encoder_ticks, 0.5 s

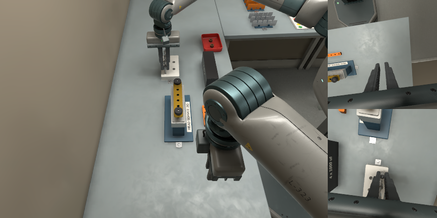R joints 101 39 -101 84 -81 86 -45, 686 -269 69, 0 1 -100, 100 0 0, 14. L joints 122 48 -102 102 113 -97 53, 564 285 240, 0 0 -100, 0 100 0, 16. Torso joints 551. Base. Camera 647 477 729, 5 -61 -79, -100 -1 -5
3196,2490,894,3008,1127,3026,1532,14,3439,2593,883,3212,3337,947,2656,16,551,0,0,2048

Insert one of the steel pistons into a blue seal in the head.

3251,2480,919,2985,1164,3093,1523,1,3439,2593,884,3213,3337,947,2656,16,551,0,0,2048
